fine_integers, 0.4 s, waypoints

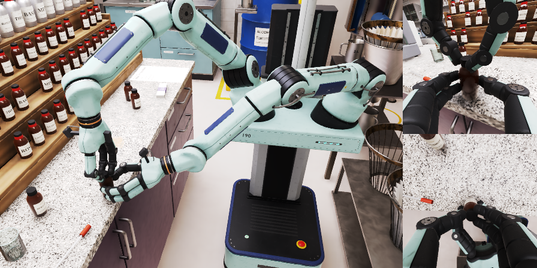R 581 -586 98, 0 0 -100, -100 0 0, 12, tips 0 -18 176, 15 17 177, -15 17 177. L 573 -579 42, 36 -90 -25, -93 -37 0, 33, tips 0 27 176, 15 -28 178, -15 -29 178. Camera 1229 -157 722, -81 -16 -56, -18 98 -1
58069,-58599,9845,22159,-22261,7,1248,0,-1796,17557,1517,1679,17694,-1517,1727,17744,57335,-57928,4233,17039,-11572,13195,3296,0,2723,17589,1517,-2775,17830,-1517,-2869,17840

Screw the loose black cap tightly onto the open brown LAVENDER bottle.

58116,-58534,9814,21334,-23052,2,0,0,-59,16809,1517,665,17293,-1517,203,17189,57448,-57917,3912,17167,-11496,13210,1802,0,918,16986,1517,-1049,17263,-1517,-1124,17266
